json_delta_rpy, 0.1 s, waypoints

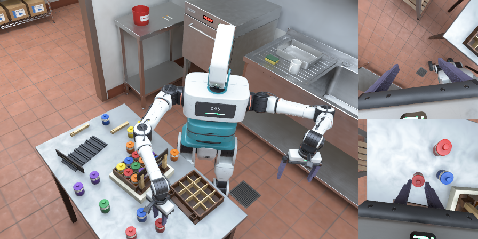R 621 -220 96, 0 0 -100, -63 -78 0, 42. L 432 378 249, 0 0 -100, -1 -100 0, 128. Base. Camera 1325 -121 1406, -72 -4 -69, -9 100 4

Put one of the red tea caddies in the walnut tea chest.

{"right": {"position": {"x": -1.3, "y": 0.6, "z": -20.7}, "rotation": {"roll": -0.1, "pitch": -0.2, "yaw": -0.2}}, "left": {"position": {"x": -0.2, "y": 0.2, "z": 0.0}, "rotation": {"roll": 0.1, "pitch": 0.1, "yaw": 0.5}}, "base": {"forward": 0.0, "left": 0.0, "turn_left": 0.1}}
